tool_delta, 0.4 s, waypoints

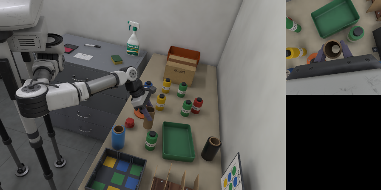R 105 626 661, 54 82 -18, -30 -1 -95, 44. Base. Camera 742, 7 61 79, 99 -11 0

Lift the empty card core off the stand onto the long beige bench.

R495500507500500500496 B500500500
